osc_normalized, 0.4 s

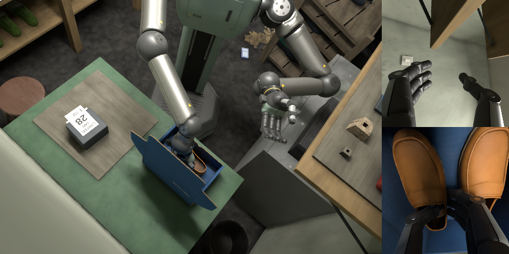R 673 51 45, 10 15 -98, -84 55 0, 0, tips 0 -10 144, 23 9 146, 0 8 146, -23 7 146. L 614 272 492, 91 12 41, -42 13 90, 55, tips 0 37 145, 23 -36 147, 0 -36 147, -23 -36 147. Base. Camera 1019 -38 1197, -43 7 -90, -21 96 17

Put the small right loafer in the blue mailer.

[0.000, -0.003, -0.012, 0.000, 0.000, 0.000, 1.00, 0.000, -0.106, 0.060, 0.000, 0.042, 0.023, 0.000, 0.060, 0.028, 0.000, 0.046, 0.029, 0.030, -0.012, -0.048, -0.012, 0.050, -0.042, 0.13, 0.000, 0.000, 0.000, 0.000, 0.000, 0.000, 0.000, 0.000, 0.000, 0.000, 0.000, 0.000, 0.000, 0.000, 0.000]
